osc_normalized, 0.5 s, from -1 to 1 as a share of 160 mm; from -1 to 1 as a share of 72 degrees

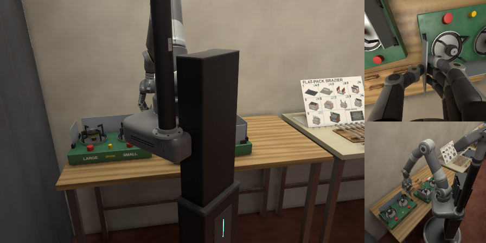R 444 -215 201, 9 7 -99, 79 61 11, 0, tips 0 -12 175, 30 7 178, 0 8 178, -30 9 177. Base. Camera -588 674 656, 63 -69 -36, -75 -66 -3

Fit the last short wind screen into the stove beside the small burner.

[0.063, 0.130, -0.146, 0.000, -0.002, 0.152, 1.00, 0.000, 0.000, 0.000, 0.000, 0.000, 0.000, 0.000, -0.006, -0.008, 0.000, 0.000, 0.000, 0.000, 0.000, 0.000]
